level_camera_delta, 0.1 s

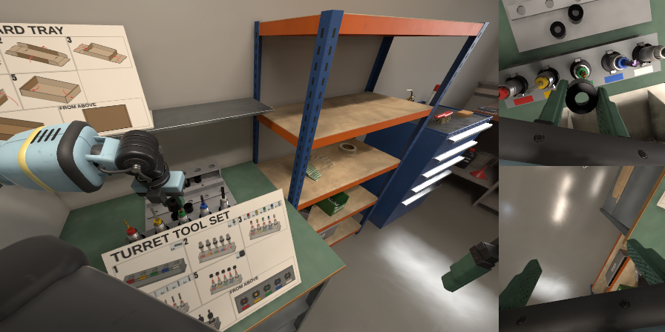R 361 301 86, -1 100 0, -87 -1 50, 110. L -221 387 356, 0 97 26, 100 0 0, 36. Base. Camera 604, 0 58 81, 100 0 0

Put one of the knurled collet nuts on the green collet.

R500500500 L501506519500500500464 B500500500
